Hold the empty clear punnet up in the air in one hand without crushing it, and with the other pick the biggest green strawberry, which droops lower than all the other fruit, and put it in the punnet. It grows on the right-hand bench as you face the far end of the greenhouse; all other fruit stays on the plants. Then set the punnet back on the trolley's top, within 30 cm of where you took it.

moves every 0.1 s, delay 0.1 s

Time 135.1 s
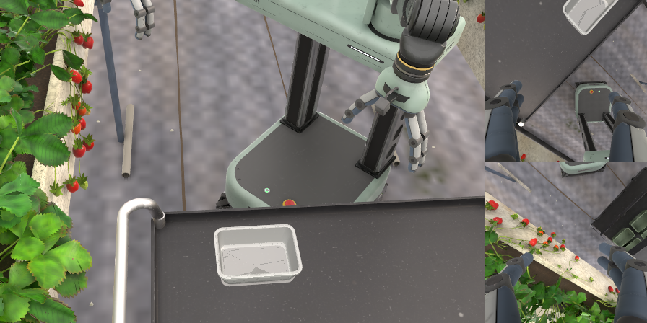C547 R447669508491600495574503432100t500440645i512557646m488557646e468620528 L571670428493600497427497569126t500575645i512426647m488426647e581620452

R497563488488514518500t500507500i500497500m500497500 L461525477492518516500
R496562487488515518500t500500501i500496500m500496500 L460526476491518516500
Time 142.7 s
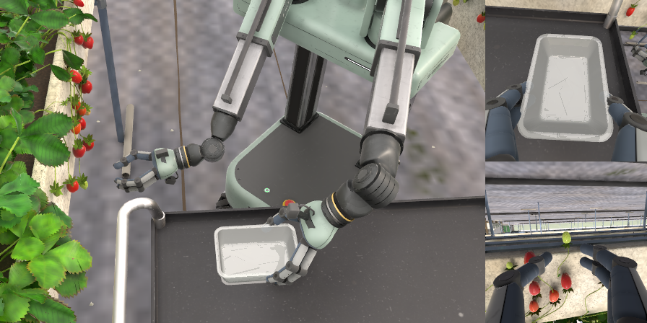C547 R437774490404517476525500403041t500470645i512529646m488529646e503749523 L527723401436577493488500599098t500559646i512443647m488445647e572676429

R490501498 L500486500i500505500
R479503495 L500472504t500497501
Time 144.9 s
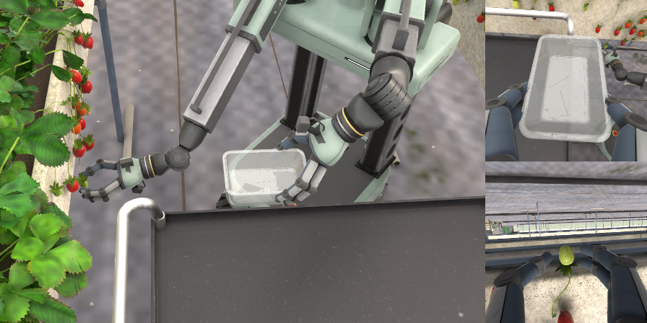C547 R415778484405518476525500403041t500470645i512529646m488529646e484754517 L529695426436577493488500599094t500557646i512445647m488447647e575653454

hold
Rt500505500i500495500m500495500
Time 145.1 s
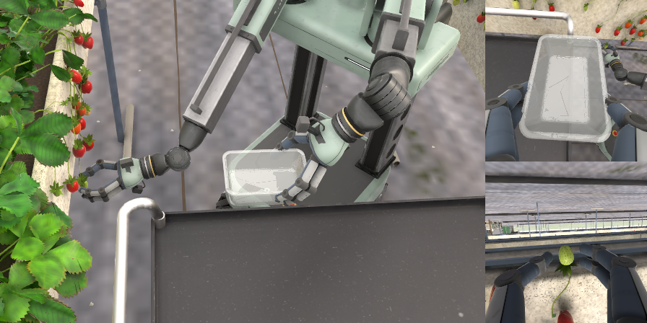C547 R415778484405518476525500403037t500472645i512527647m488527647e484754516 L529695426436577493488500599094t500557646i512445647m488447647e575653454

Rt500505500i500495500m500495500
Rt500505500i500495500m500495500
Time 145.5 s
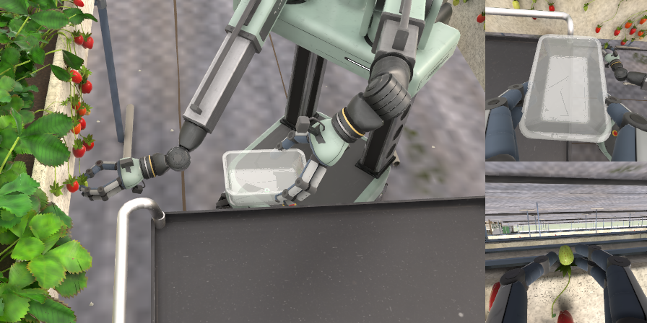C547 R415778484405518476525500403027t500478645i512522646m488522646e484754516 L529695426436577493488500599094t500557646i512445647m488447647e575653454

Rt500505500i500495500m500495500
Rt500505500i500495500m500495500
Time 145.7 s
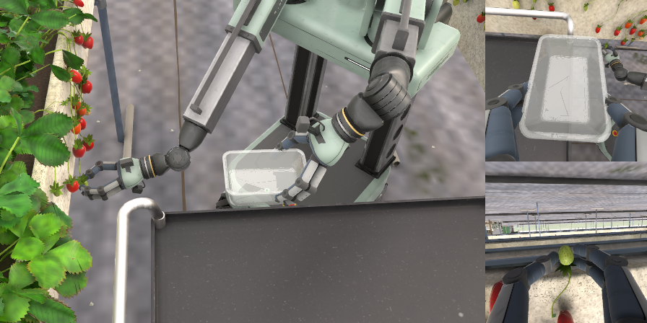C547 R415778484405518476525500403020t500481645i512518647m488518647e484754516 L529695426436577493488500599094t500557646i512445647m488447647e575653454

Rt500499500i500495500m500495500
Rt500499500i500495500m500500499
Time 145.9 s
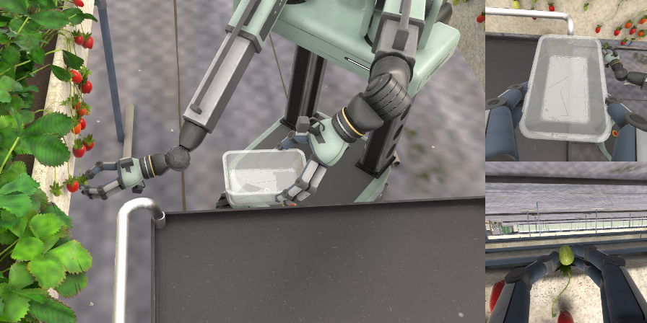C547 R415778484405518476524500403017t500482646i512516647m488517647e484754516 L529695426436577493488500599094t500557646i512445647m488447647e575653454

Rt500504498i500499499m500498499
Rt500509497i500498498m500497498
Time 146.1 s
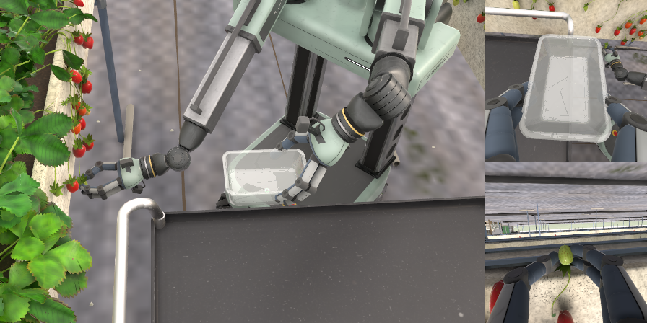C547 R415778484405518476525500403017t500481646i512514647m488516647e484754516 L529695426436577493488500599094t500557646i512445647m488447647e575653454

Rt500510497i500497498m500495499
R500500500t500508498
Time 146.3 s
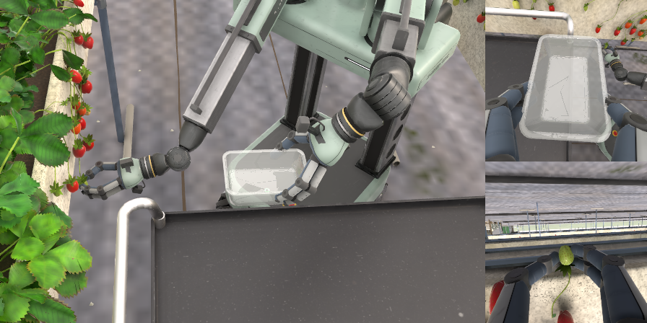C547 R415778484405518476525500403015t500483645i512515646m488516646e484754516 L529695426436577493488500599094t500557646i512445647m488447647e575653454

R501501500i500495499
R501503500
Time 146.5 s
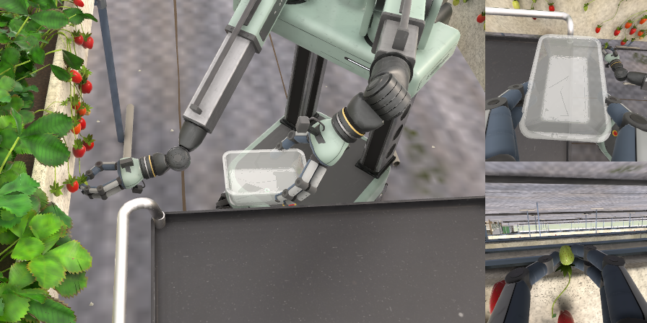C547 R415778484405518476524500403015t500484645i512515646m488516647e484754517 L529695426436577492488500599094t500557646i512445647m488447647e575653454

R501504500m500494498
R501505500t500508497i500495498
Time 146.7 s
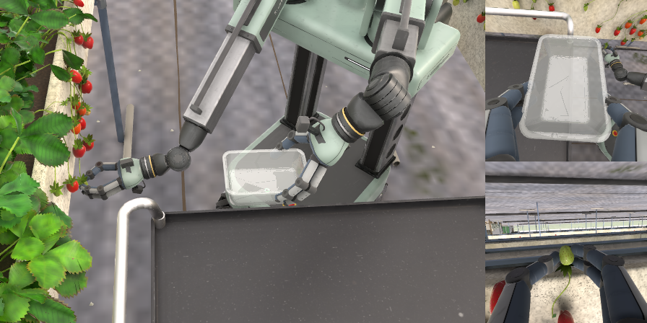C547 R415778484405518476524500403015t500483646i512515647m488516647e484754516 L529695426436577492488500599094t500557646i512445647m488447647e575653454

R501506500
R500504500
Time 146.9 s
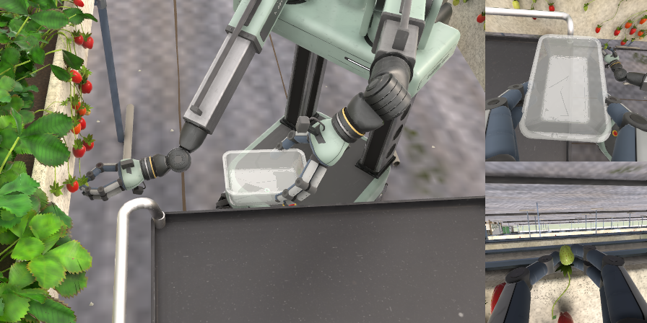C547 R415779484405518476525500403014t500484646i512515647m488515647e484755516 L529695426436577492488500599094t500557646i512445647m488447647e575653454

R500504501i500494498
R500503501
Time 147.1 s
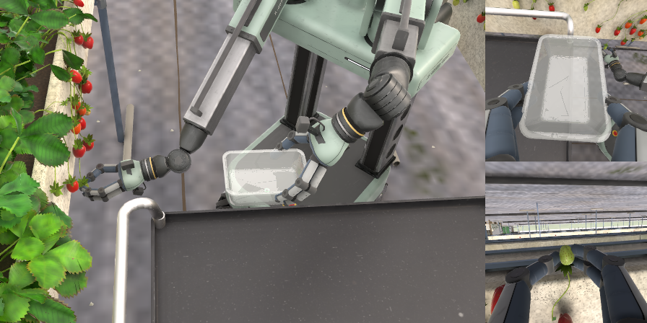C547 R415780484405518476525500403014t500484645i512515646m488516647e484755516 L529695426436577493488500599094t500557646i512445647m488447647e575653454

hold
hold
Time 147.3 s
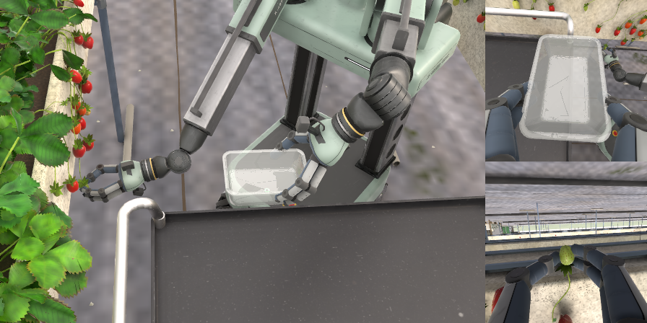C547 R415781484405518476525500403014t500484645i512515646m488516647e484756516 L529695426436577493488500599094t500557646i512445647m488447647e575653454

hold
R510497501500500498500
R521494502501499495500
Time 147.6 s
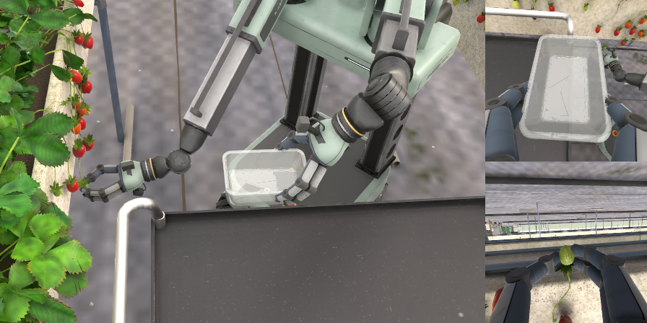C547 R415781484405518476525500403014t500484645i512515646m488516647e484756516 L529695426436577493488500599094t500557646i512445647m488447647e575653454

R538486502503497490500
R551479502505495486500
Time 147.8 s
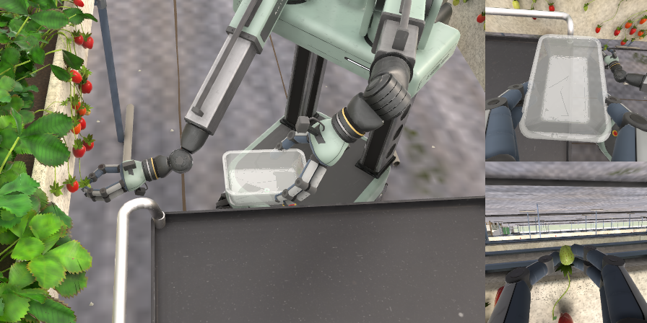C547 R417781484405519476525500403014t500484645i512515646m488516647e486755517 L529695426436577493488500599094t500557646i512445647m488447647e575653454

R559468499506493483500
R561459496507492481500
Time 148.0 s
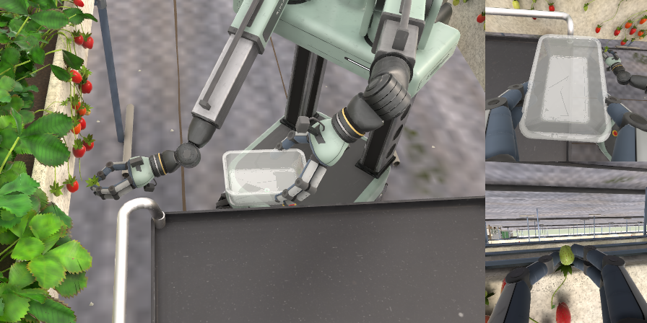C547 R424778484407526474527501404014t500484645i512515646m488516647e491749519 L529695426436577493488500599094t500557646i512445647m488447647e575653454

R557450492508492480500
R554444489509491479500
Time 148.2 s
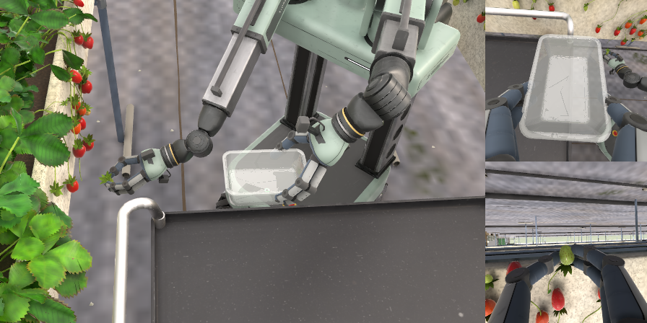C547 R434773484411535472530501405014t500484645i512515646m488516647e498739521 L529695426436577493488500599094t500557646i512445647m488447647e575653454

R549440487510491479500
R547438485510490480500
